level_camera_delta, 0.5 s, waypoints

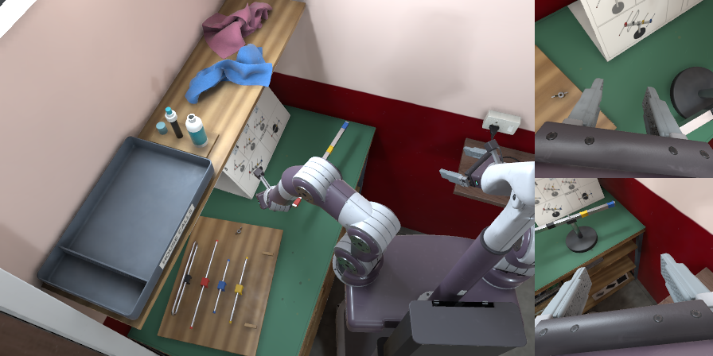R 454 1141 701, -48 57 66, 76 -10 64, 94. L -115 1300 711, -22 81 54, 92 -1 40, 54. Base. Camera 1475, -8 86 51, 100 9 0

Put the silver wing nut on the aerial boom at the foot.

R499500500500500500500 L385572420499455501500
